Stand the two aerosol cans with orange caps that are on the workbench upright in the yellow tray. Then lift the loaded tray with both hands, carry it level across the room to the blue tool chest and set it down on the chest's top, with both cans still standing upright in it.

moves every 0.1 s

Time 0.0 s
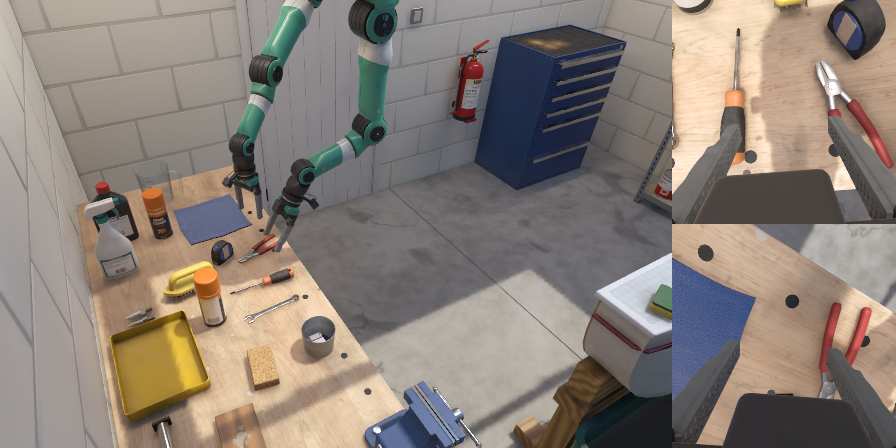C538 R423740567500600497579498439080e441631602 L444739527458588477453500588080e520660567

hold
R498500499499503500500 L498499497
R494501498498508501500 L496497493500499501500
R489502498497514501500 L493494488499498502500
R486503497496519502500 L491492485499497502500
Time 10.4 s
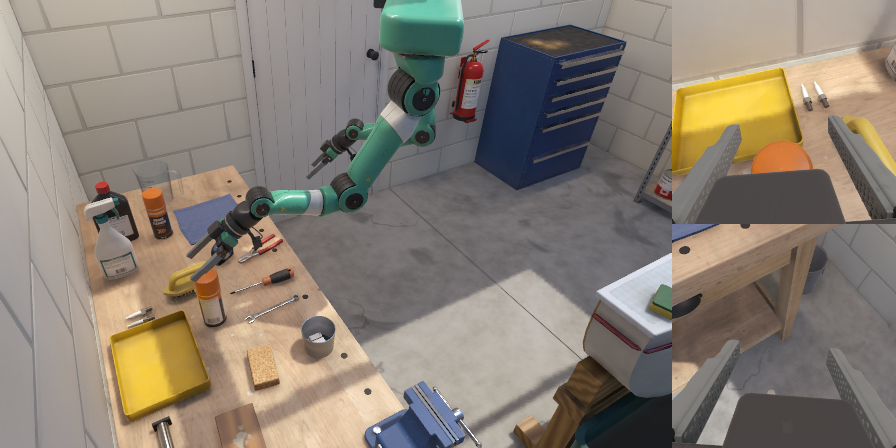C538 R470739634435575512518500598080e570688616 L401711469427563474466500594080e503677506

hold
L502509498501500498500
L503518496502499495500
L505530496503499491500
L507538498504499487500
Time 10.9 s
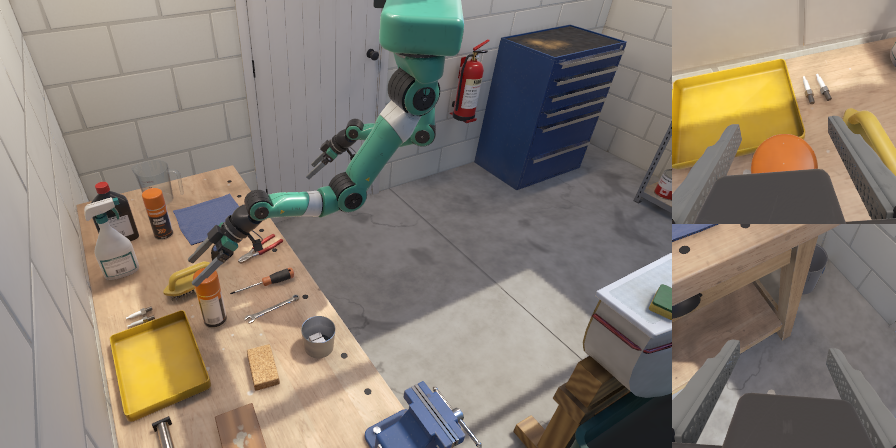C538 R470740634435575512518500598080e570687616 L402715468430567475465500594080e502676505

L509543501506500484500
L510545503506500483500
L510544503507500483500
L509541504506500484500
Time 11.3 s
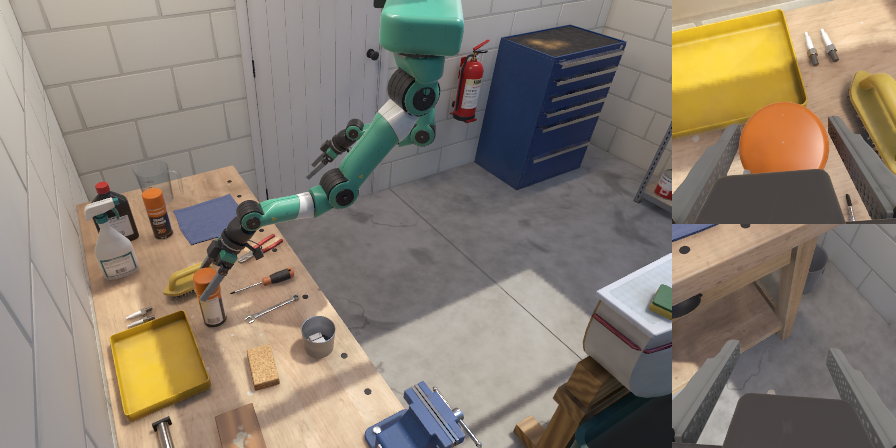C538 R470740634435575512518500598080e570687616 L405730469444580479465500594080e496671503

L507533503505500486500
L506523503504500489500
L504513502
L503506501
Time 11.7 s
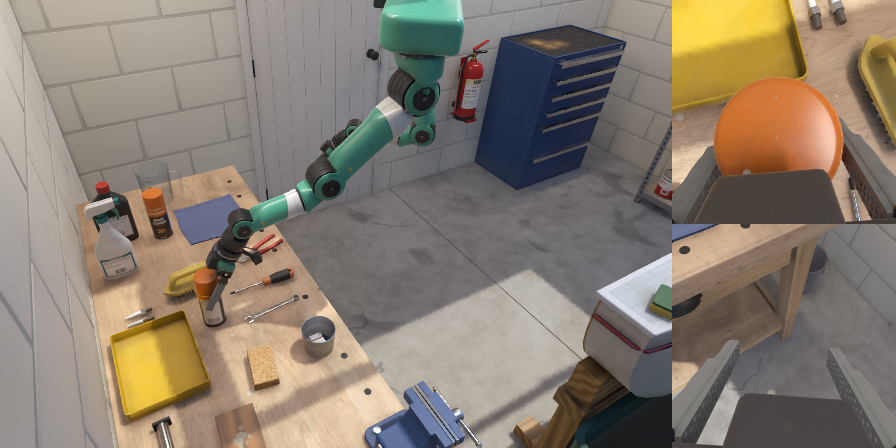C538 R470740634435575512518500598080e570687616 L407739470455588483465500594080e487662500

hold
L501501500500500499460
L500500500500500500460
L500500500500500500460
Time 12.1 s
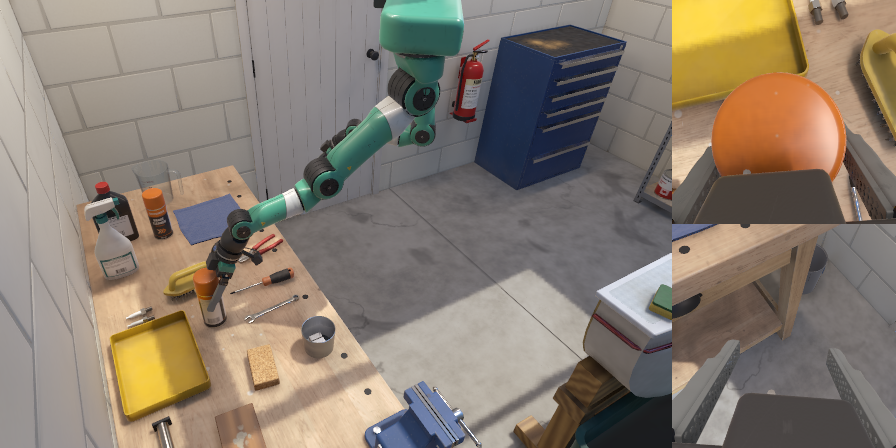C538 R470740634435575512518500598080e570687616 L407740470456588484465500594080e487661499

hold
L500500500500500500460
L500500500500500500490
L500499500500500500490
L499493500500500500490
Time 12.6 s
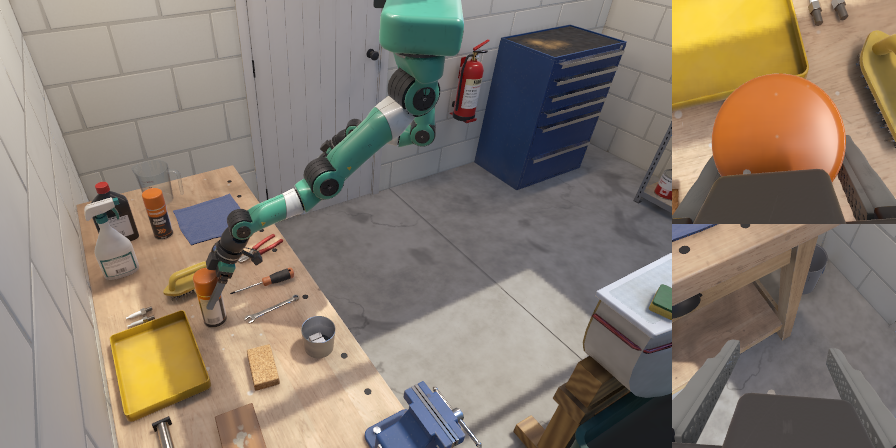C538 R470740634435575512518500598080e570687616 L407740470456588484465500594065e487662499

L496486499
L489477496
L483471493
L481470492
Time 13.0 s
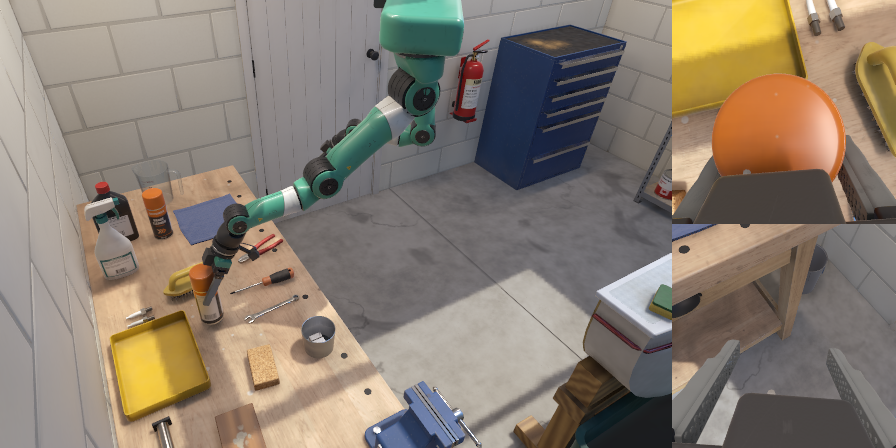C538 R470740634435575512518500598080e570687616 L405734469456588484465500594065e486660499

L483474493
L489483496
L494491498
hold
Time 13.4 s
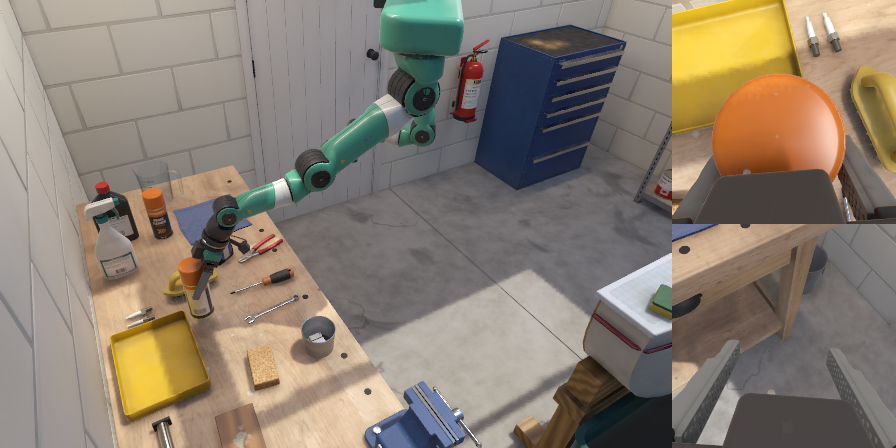C538 R470740634435575512518500598080e570687616 L400727467456588484465500594065e482654497

hold
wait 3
L499499499
hold
hold
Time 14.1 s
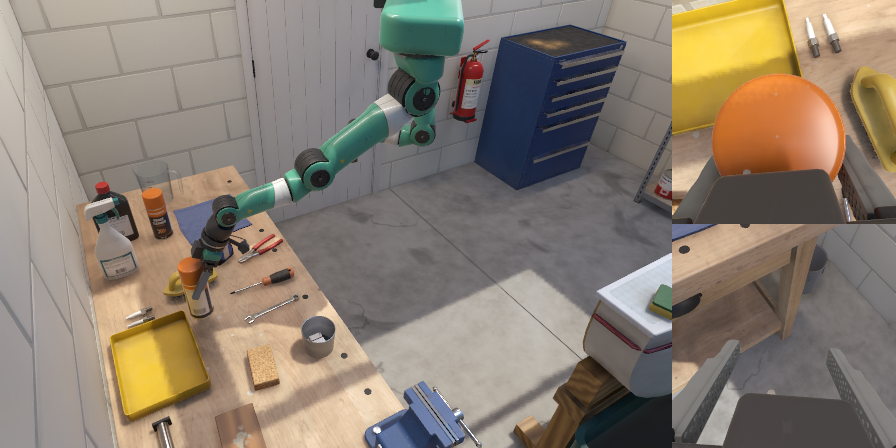C538 R470740634435575512518500598080e570687616 L400727467456588484465500594065e481654497

hold
hold
B501503500
B503513501
L499499499 B506528501
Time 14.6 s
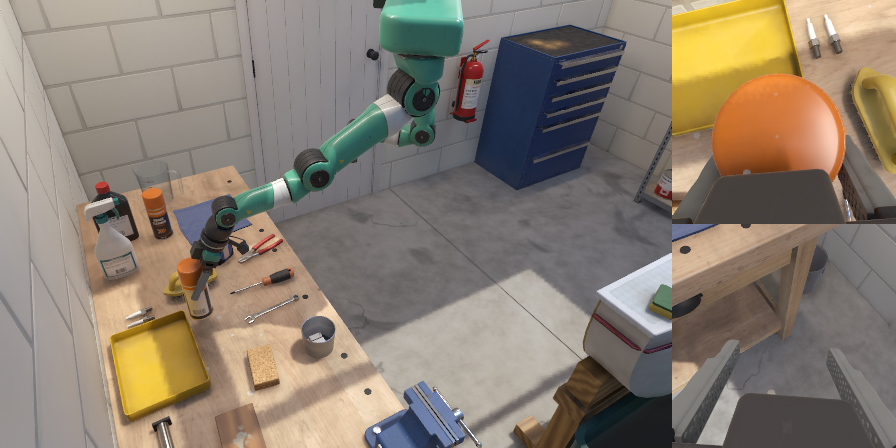C538 R470740634436575512518499598080e569687614 L400727467456588484465500594065e481654496

B508542501
B510553501
B511559502
B512561502
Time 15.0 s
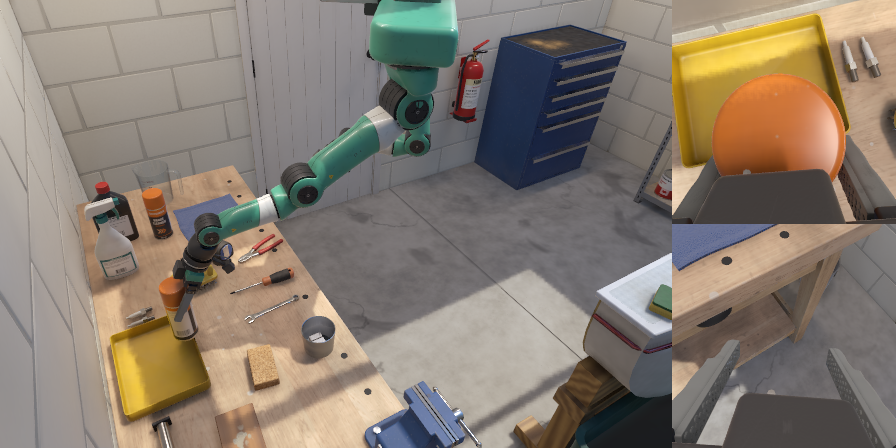C538 R462740613435575511517500599080e562687595 L392727446456588483465500594065e473653476

B512559502
B510553501
B508542501
B505528501
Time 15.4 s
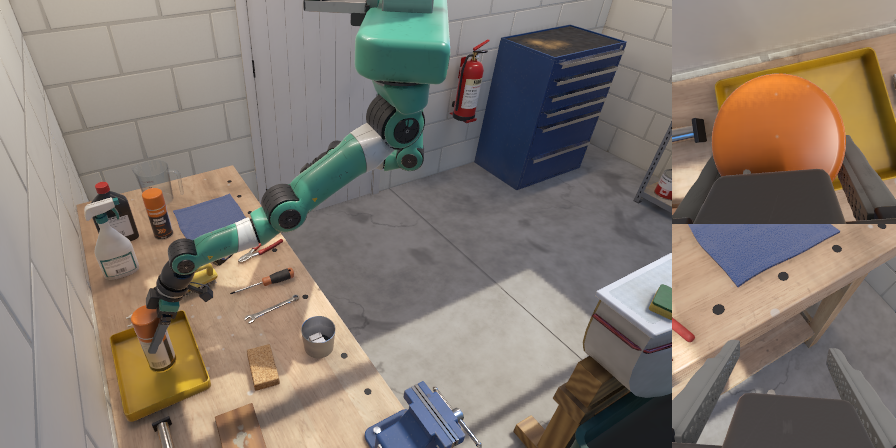C538 R454740591435575511517500599080e553687574 L385727423456588483464500593065e466653455

B503513501
hold
hold
hold
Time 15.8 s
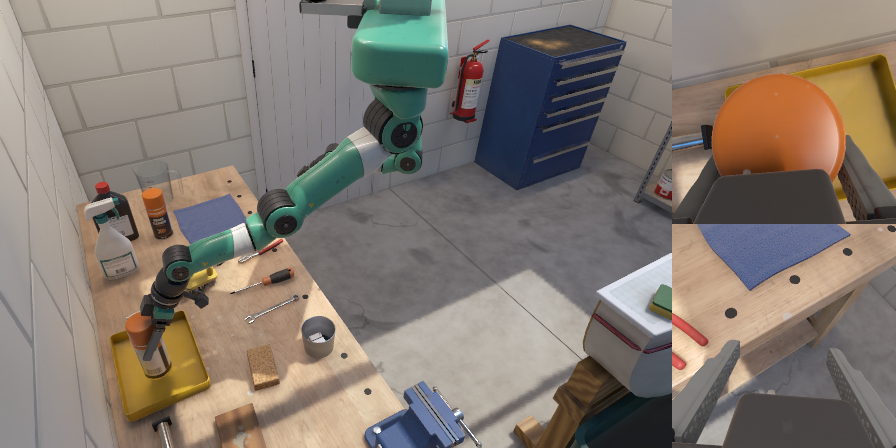C538 R452740588435575511517499599080e552687571 L384727421456588483464500593065e465653452

hold
hold
L504504499
L509509499500499500500
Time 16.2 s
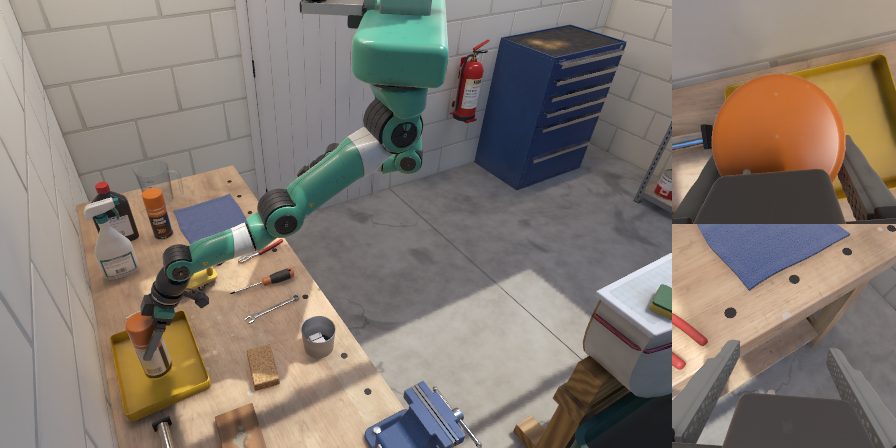C538 R452740588435575511517500599080e552687571 L384727421456588483464500593065e465654452

L514516501
L515520503
L514521504
L511521504
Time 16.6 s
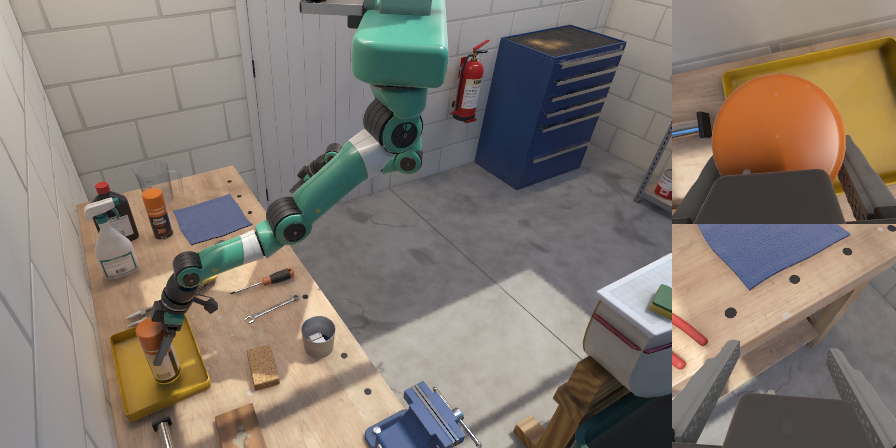C538 R452740588435576511517500599080e552687571 L389734421456588483463500593065e469660453

L507517503
L504512502
L502507501
hold
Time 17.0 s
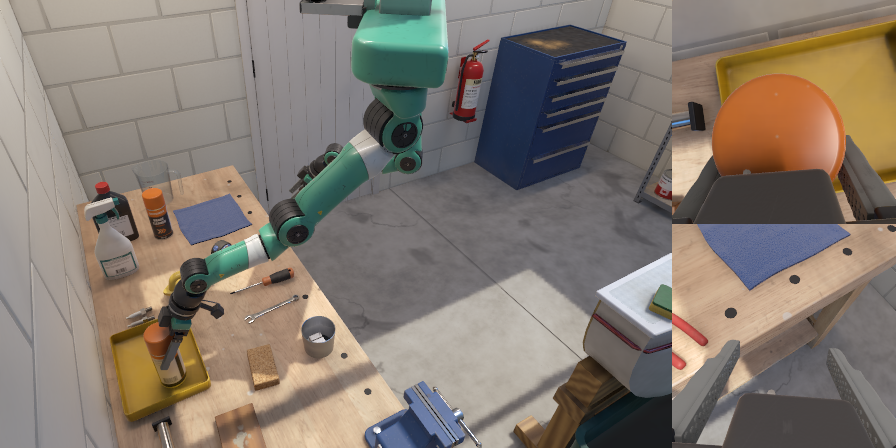C538 R452740588435575511517500599080e552687571 L390738422456588483463500593065e470661453

hold
hold
L500501500500500500515
hold
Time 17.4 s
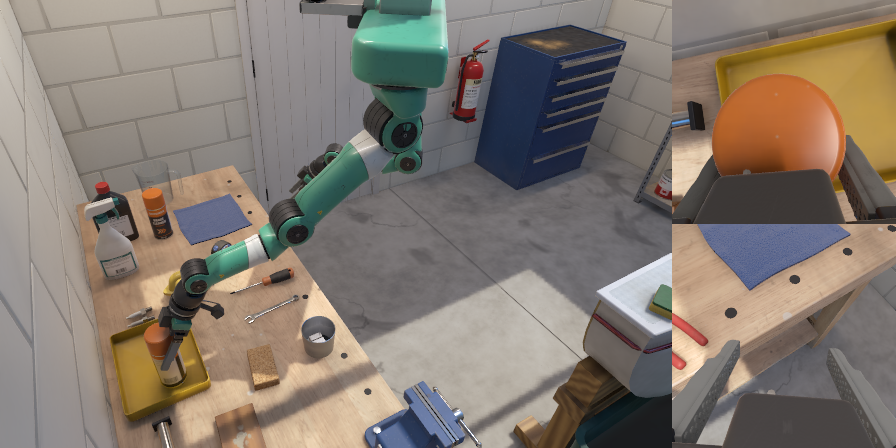C538 R452740588435575511517500599080e552687571 L391739422456588483463500593073e470661453

hold
hold
L499499500
L497493499499500503500
L495484498497500507500
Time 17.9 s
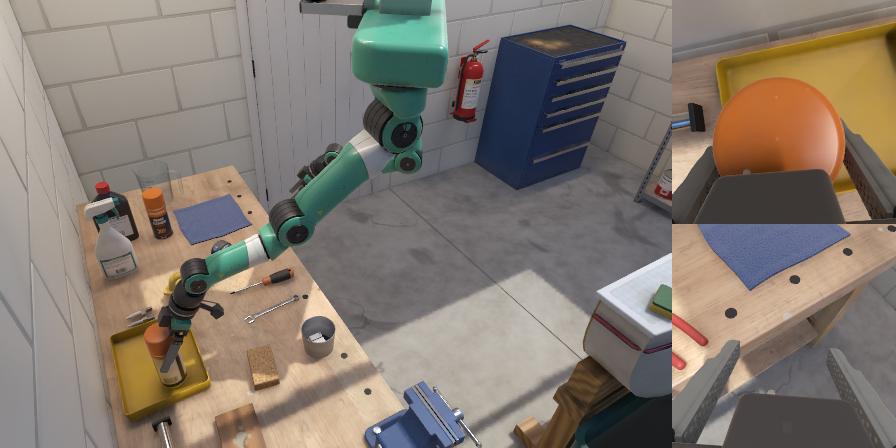C538 R452740588435575511517500599080e552687571 L390738422455587482463500593080e470661453

L494473497495500512500
L493464497493500516500
L492455497492500519500
L492450499492499520500
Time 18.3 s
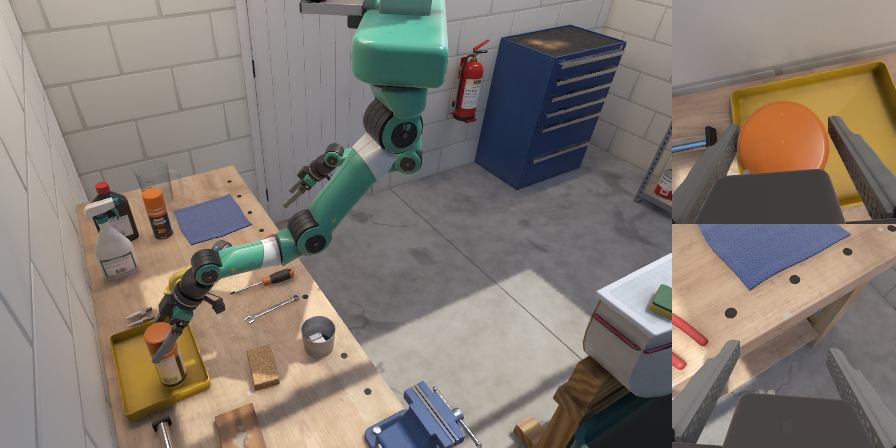C538 R452740588435575511517500599080e552687571 L388726421440577476463500593080e479671457

L490452507493498518500
L488459518494496515500
L485473532495494511500
L484486542497493507500
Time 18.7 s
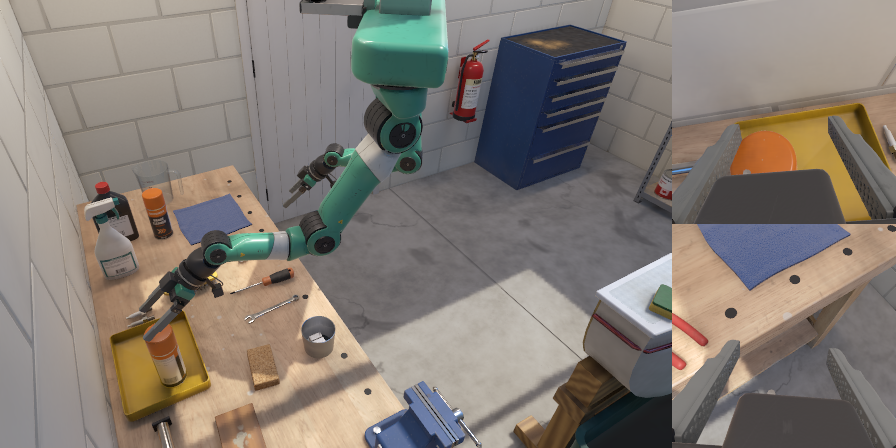C538 R452740588435575511517500599080e552687571 L384713427430564468459500591080e485676463

L486495544498493504500
L489498538499494503500
L494499525499496502500
L497500512
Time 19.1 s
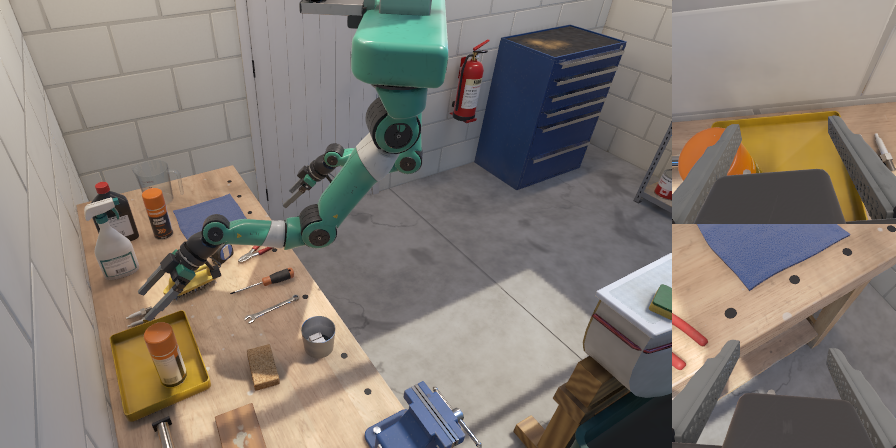C538 R452740588435575511517500599080e552687571 L380712439430562463453500588080e484676469

hold
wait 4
L501500501
hold
hold
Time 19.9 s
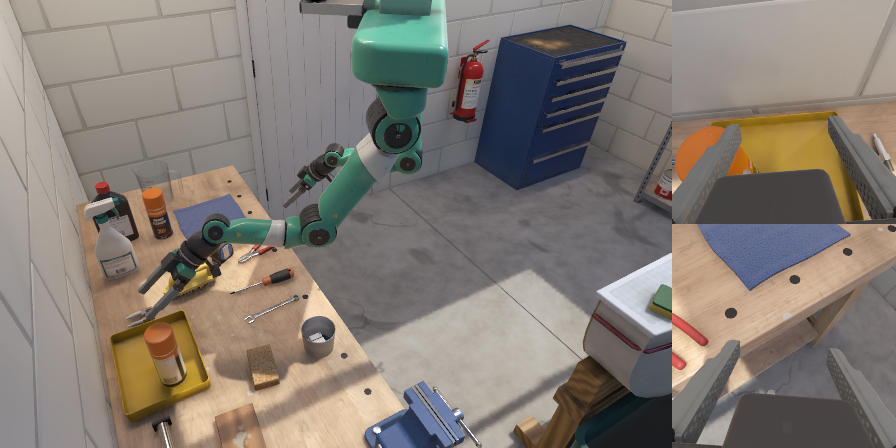C538 R452740588435575511517500599080e552687571 L380712439430561463453500588080e484676470

hold
hold
B501497499
B505491496
B512483491
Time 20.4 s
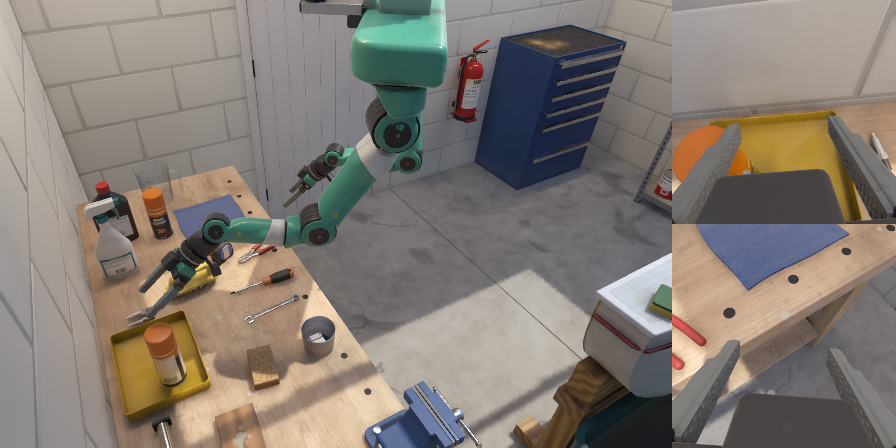C538 R452740590435576511517500599080e552687573 L380713441430562463453500588080e483676472

B519474486
B525465482
B529457478
B533451474
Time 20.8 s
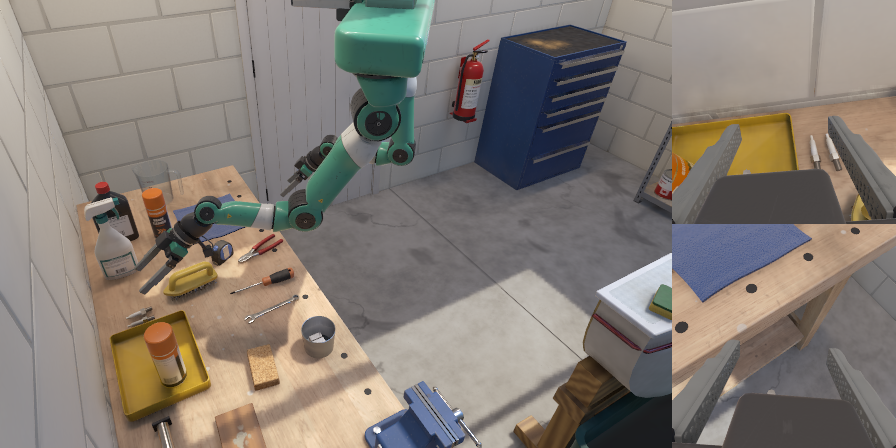C538 R449740608436575515522500598080e547687586 L369713464429561467458500591080e474676489

B536446472
B538443471
B539441470
B539441469
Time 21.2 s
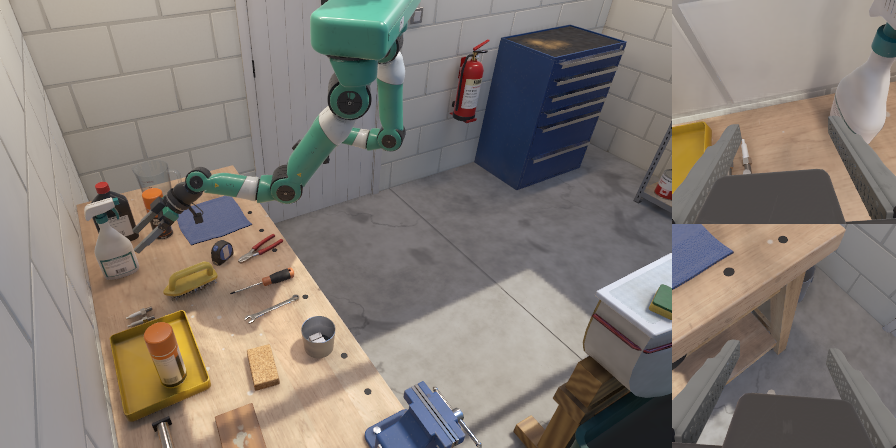C538 R445740641437575520530500595080e541687611 L354713503426561473465500594080e460676520

B539443470
B536447472
B533452475
B529458478
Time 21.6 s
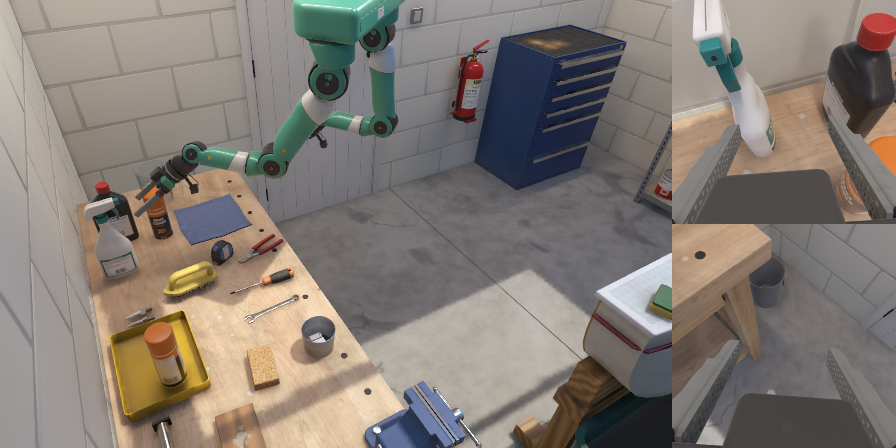C538 R444739669439575524537500593080e538687634 L343712539424561478472500596080e449676550

B524465482
B519473486
B512482491
B506491495
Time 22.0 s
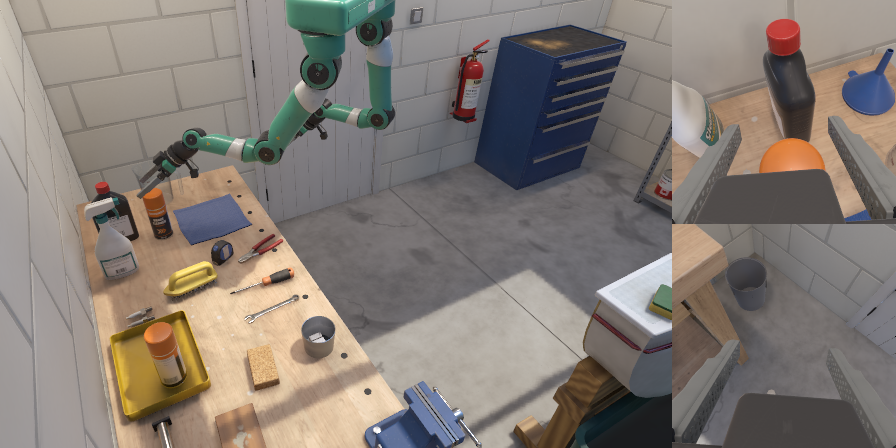C538 R444740689440575527541500591080e536687647 L337713563423562482477500597080e444676567

hold
hold
hold
hold
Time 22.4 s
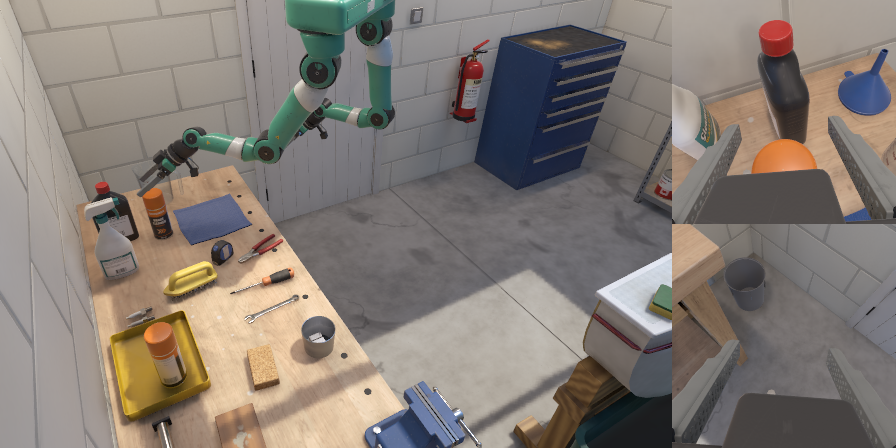C538 R444740690440575528542500591080e536687648 L337713565423561482477500597080e444676568

hold
L501509499501500497500
L503518498502500493500
L505530498503500489500
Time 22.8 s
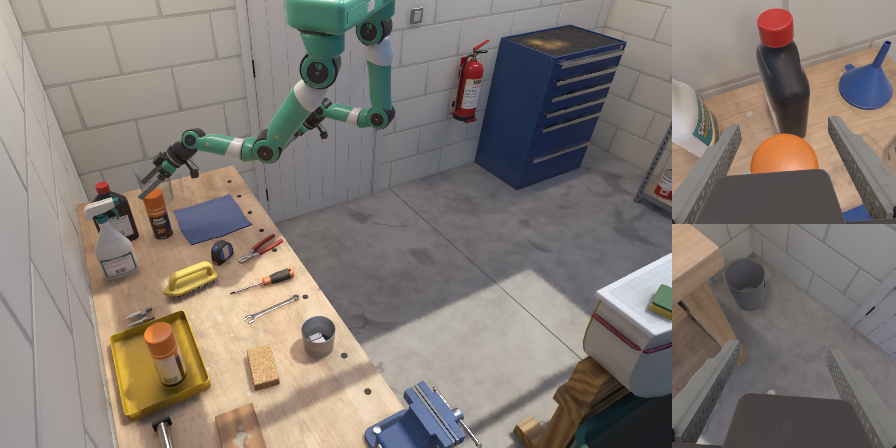C538 R445740690440575528542500591080e536687648 L337716565426565483477500597080e443676568

L507537499503500486500
L509543501504500483500
L509543502504500482500
L509541502504500481500
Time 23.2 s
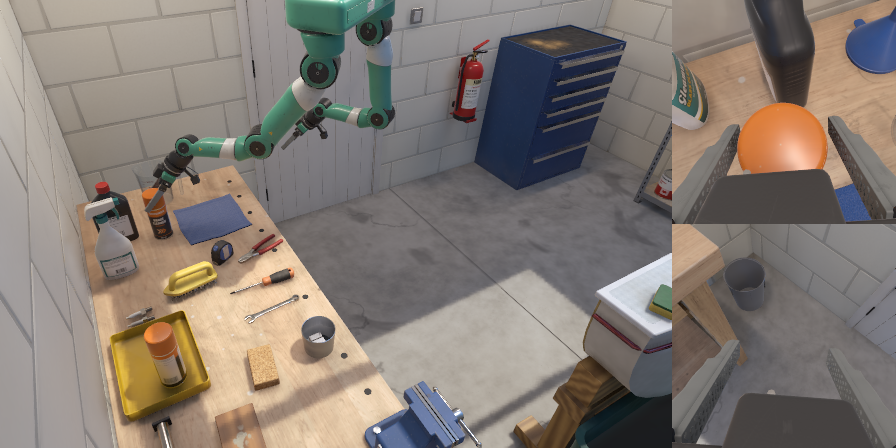C538 R444740690440575528542500591080e536687648 L340730565439578486477500597080e438672567

L508536502504500482500
L507528502504500485500
L506520502503500489500
L504511501502500493500
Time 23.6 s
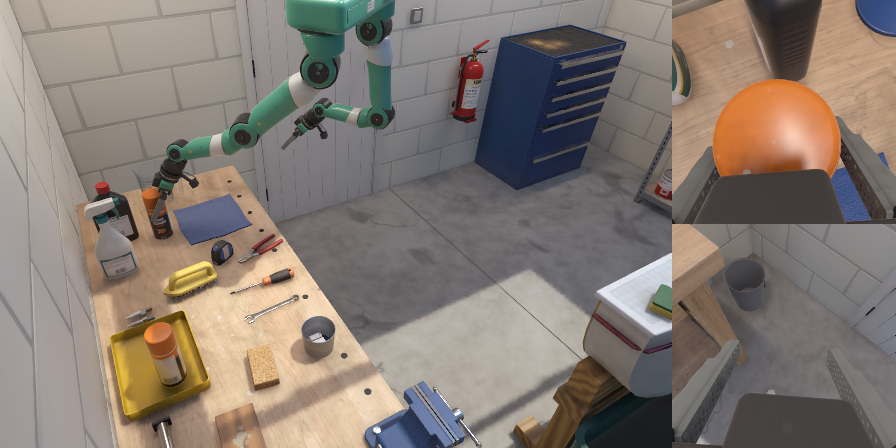C538 R444740690440575528542500591080e536687648 L342739566453587489477500597080e428663567

hold
L501501500
L500500500500500500460
L501500500500500500460
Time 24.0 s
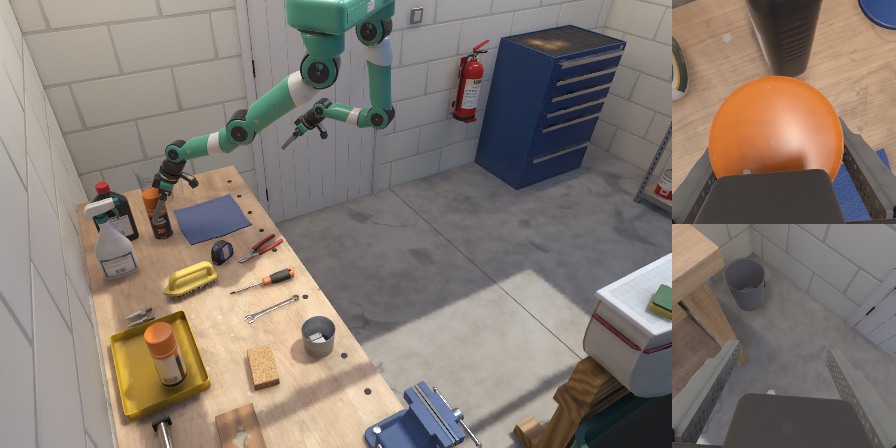C538 R445740690440575528542500591080e536687648 L342740566454588489477500597076e426660567

L500500500500500500460
L500500500500500500460
L500500500500500500490
L500500500500500500490
L499499500500500500490
L497491500
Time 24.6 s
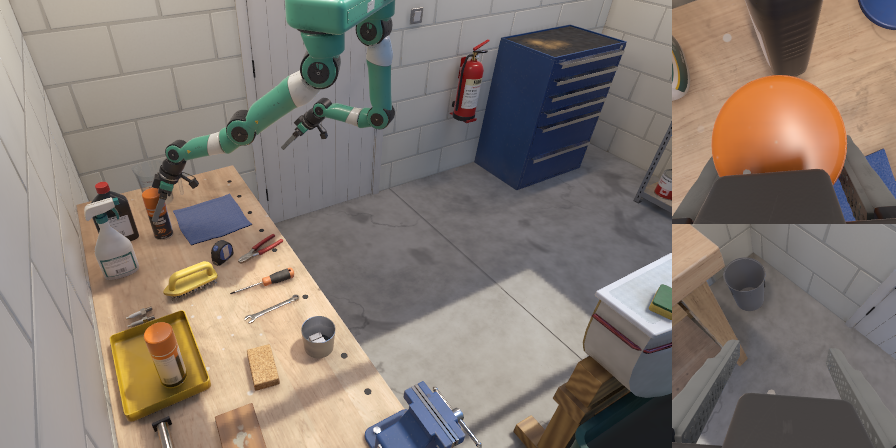C538 R444740690440575528542500591080e536687648 L342740566454588489477500597065e426660567

L493483500
L487475500
L484473500
L487479501
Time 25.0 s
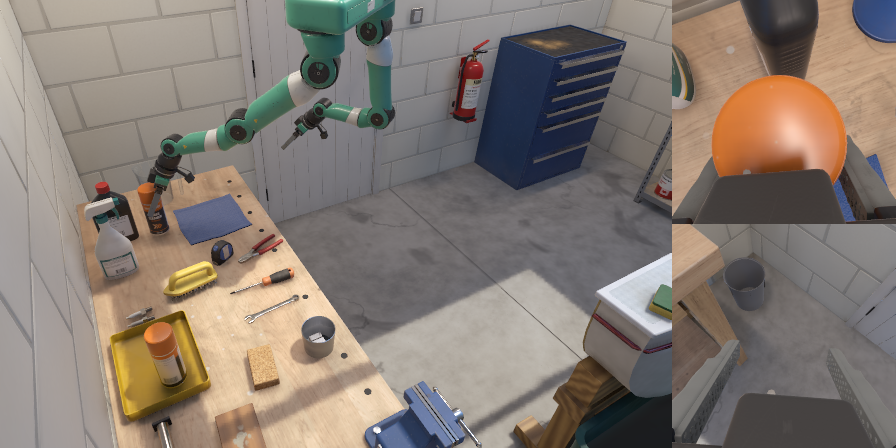C538 R445740690440575528542500591080e536687648 L339733566454588489477500597065e424658567

hold
hold
hold
hold
hold
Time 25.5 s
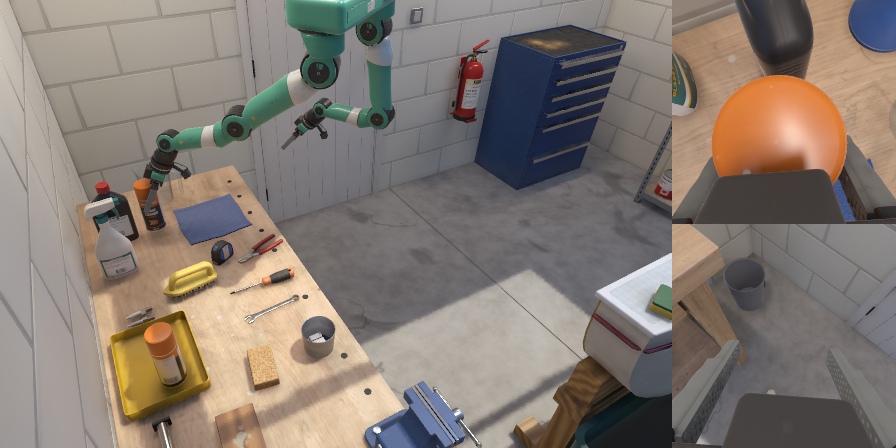C538 R445740690440575528542500591080e536687648 L338731566454588489477500597065e423657567

hold
L498499499
hold
hold
hold
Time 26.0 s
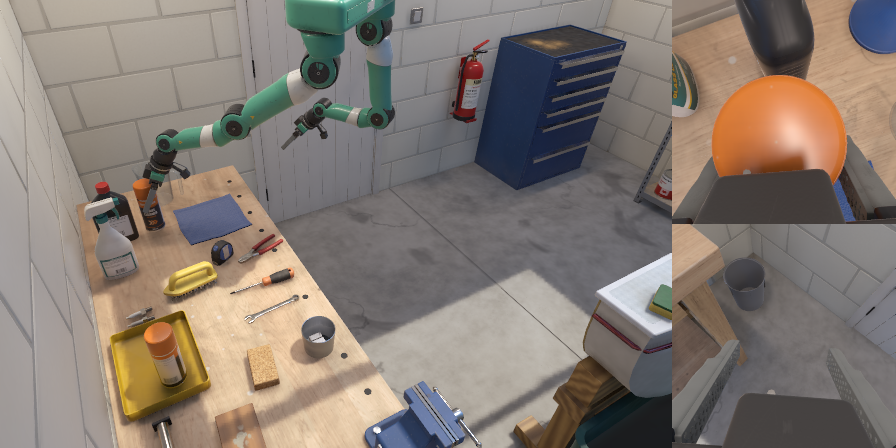C538 R445740690440575528542500591080e536687648 L337731566454588489477500597065e422656567

hold
R500498500 L500497500e499498500
R500491500e500492500 L500491500e500492500
R500482500e500483500 L500482500e501484500
R499473500e500476500 L499473500e502479500
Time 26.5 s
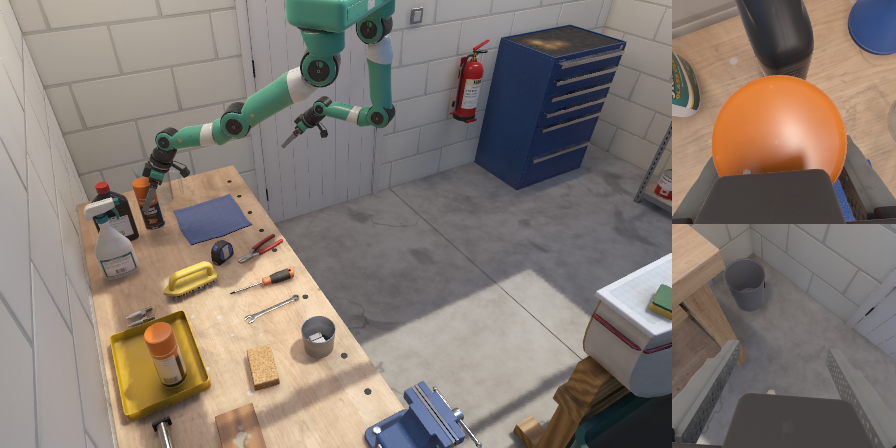C538 R445737690440575528542500591080e536685648 L337728566454588489477500597065e422654567

R499468500e500473500 L499467500e502476500
R499468500e500472500 L500467500e502475500
R500470500e500472500 L500469500e502474500
R500476500e500472500 L500475500e499471500
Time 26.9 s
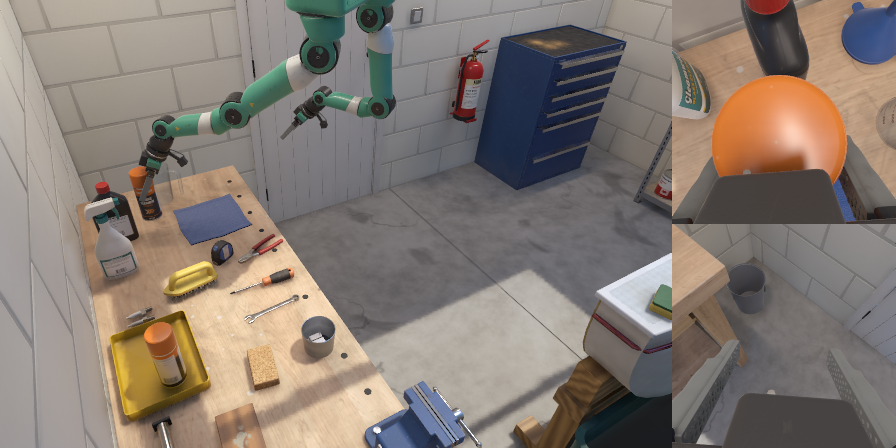C538 R444728690441575528542500591080e536676648 L337719566454588489477500597065e423645567

R500484500e500477500 L499482500e497474500
hold
hold
L500499500
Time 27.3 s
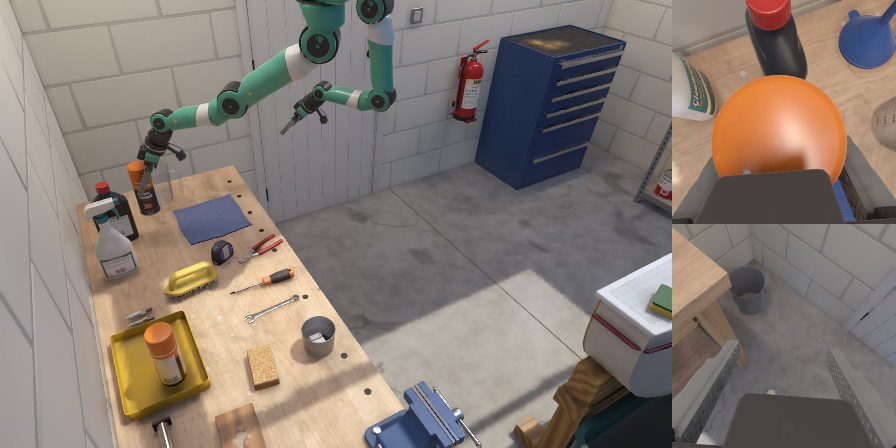C538 R445723690441575528542500591080e536670648 L337714566454588489477500597065e422639567

hold
hold
hold
B497504502
B489512506
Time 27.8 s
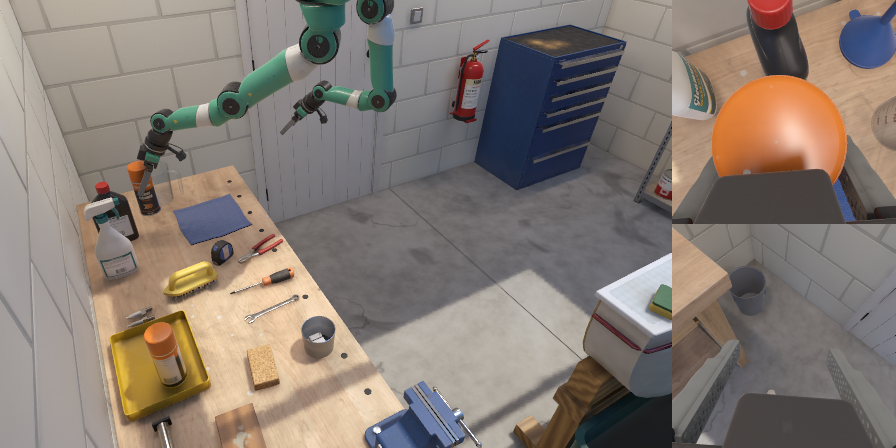C538 R444722689440575528541499591080e536671647 L337714565454588489477500597065e422639567

B479523511
B470534516
B463542519
B459546521
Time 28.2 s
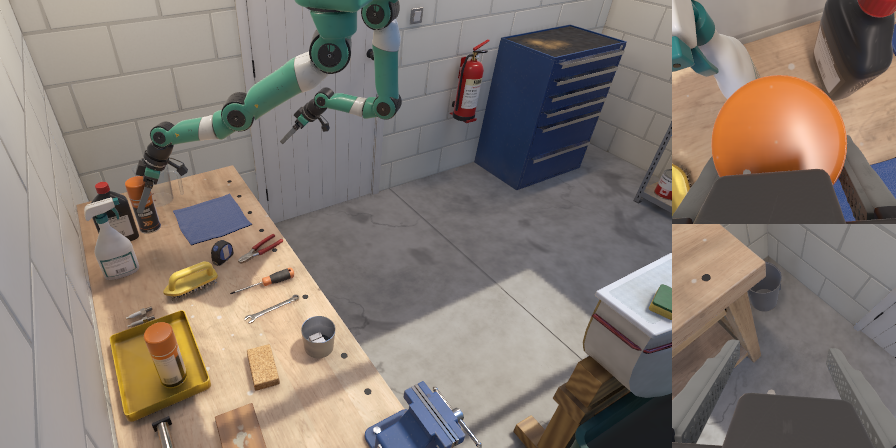C538 R446723668439576525537500593080e539671633 L345714538455588487472500596065e429639548

B459545521
B462541520
B469534516
B478524512
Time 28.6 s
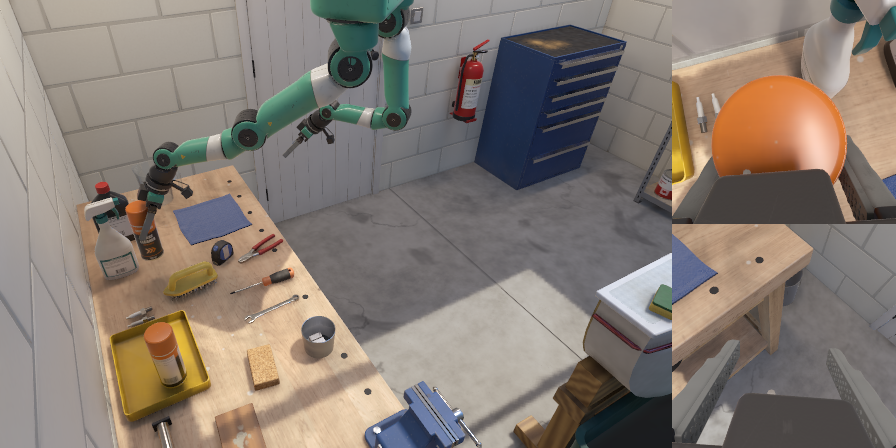C538 R451723643438576521532500595080e545670613 L356714508456588485467500595065e440639521

B489512506
B495507503
B494514505
B487528510
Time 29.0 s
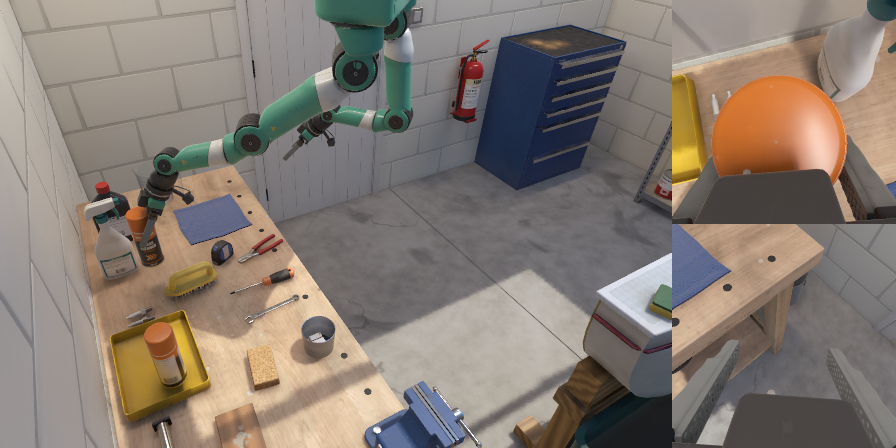C538 R451722639438575521531499595080e547670607 L358714503456588484466500594065e443639514

L500499496 B480541515
B474550519
B472554520
B472555520
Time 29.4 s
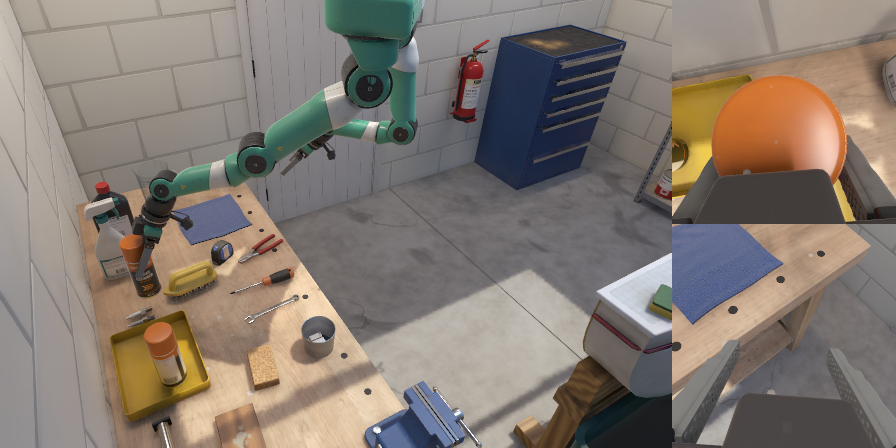C538 R451723610437576517526500597080e548671587 L366714469457588482461500592065e448639489

B474551519
B478543516
B483532512
B490518507
